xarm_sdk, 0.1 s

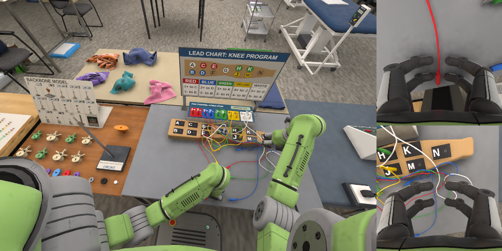R 490 -361 895, 25 -5 -97, -18 -98 0, 20, tips 19 -17 131, 18 18 131, -18 18 131, -18 -18 130. L 272 -74 757, 0 0 -100, -28 -96 0, 19, tips 18 17 130, 18 -18 130, -18 -17 130, -18 18 130. Base. Camera 103 7 1543, 57 6 -82, 11 -99 0
right.set_servo_cartesian([489.6, -361.1, 895.0, 179.9, -14.9, -10.4])
right.set_gripper_position(132)
right.move_thumb(18.7, -17.4, 130.8)
right.move_index(18.4, 18.2, 130.9)
right.move_middle(-18.4, 17.8, 130.6)
right.move_ring(-18.4, -17.8, 130.3)
left.set_servo_cartesian([271.8, -74.1, 757.0, 179.9, 0.0, -16.2])
left.set_gripper_position(128)
left.move_thumb(18.4, 17.3, 130.3)
left.move_index(18.4, -17.7, 130.2)
left.move_middle(-18.4, -17.4, 130.2)
left.move_ring(-18.4, 17.5, 130.2)
base.move(0.0, 0.0, 0.0)

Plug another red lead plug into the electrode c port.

right.set_servo_cartesian([489.6, -361.2, 895.0, 179.9, -14.9, -10.4])
right.set_gripper_position(130)
right.move_thumb(18.7, -17.3, 130.8)
right.move_index(18.4, 18.2, 130.7)
right.move_middle(-18.4, 17.9, 130.8)
right.move_ring(-18.4, -17.6, 130.2)
left.set_servo_cartesian([272.3, -72.2, 754.6, 180.0, 0.1, -16.2])
left.set_gripper_position(73)
left.move_thumb(18.4, 13.3, 130.3)
left.move_index(18.4, -12.7, 130.2)
left.move_middle(-18.4, -12.4, 130.2)
left.move_ring(-18.4, 13.4, 130.2)
base.move(-0.1, 0.2, 0.0)
